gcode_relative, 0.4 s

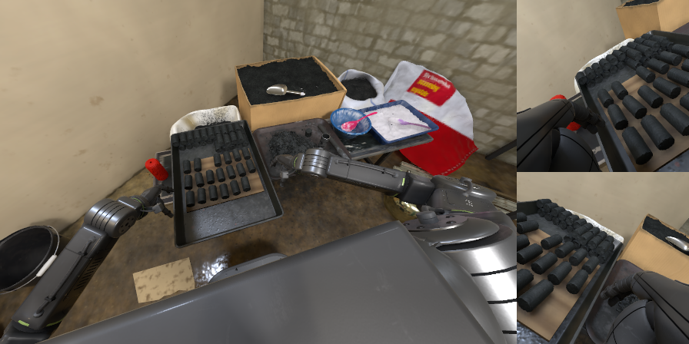R 430 -190 142, 0 26 -97, 100 1 0, 79, tips 13 -7 104, 20 84 106, 6 86 105, -9 34 56, -18 33 50. L 430 197 140, 0 -25 -97, -100 0 0, 80, tips 13 7 104, 20 -85 105, 5 -86 105, -9 -33 56, -18 -33 51. Base. Camera 118 -21 682, 53 -16 -84, -29 -96 0

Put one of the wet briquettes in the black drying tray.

T1 G91 G1 X32.5 Y64.8 Z-30.5 A0.0 B0.2 C-1.1 S73.5
T1 M100 (thumb) 0.2 3.1 1.0
T1 M100 (index) -0.1 -1.0 0.1
T1 M100 (middle) -0.1 -1.3 0.0
T2 G91 G1 X36.0 Y-24.2 Z-34.3 A7.5 B0.1 C-0.8 S73.1
T2 M100 (thumb) 0.1 -3.6 1.0
T2 M100 (index) -0.1 2.2 0.2
T2 M100 (middle) -0.1 1.2 0.0
T2 M100 (ring) 0.0 -1.0 -1.2
T2 M100 (little) 0.9 0.1 -0.9
